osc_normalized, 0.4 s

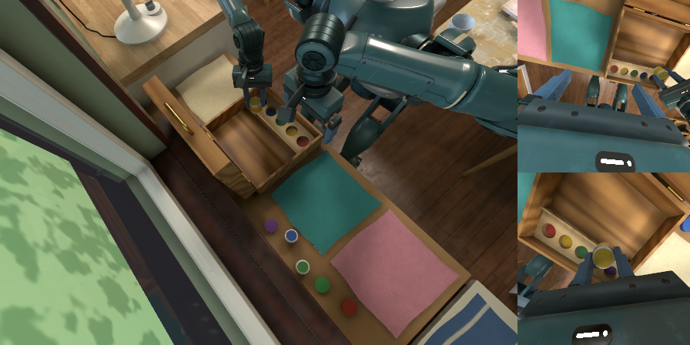R 385 -106 147, 17 18 -97, 74 -67 1, 36. L 397 128 330, 0 0 -100, 0 -100 0, 110. Base. Camera 635 324 829, -14 -33 -93, -77 63 -10

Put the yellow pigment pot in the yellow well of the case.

[-0.247, 0.402, -0.039, 0.006, 0.006, 0.351, 0.52, 0.000, 0.000, 0.000, 0.000, 0.000, 0.000, -1.00, 0.000, 0.000, 0.000]
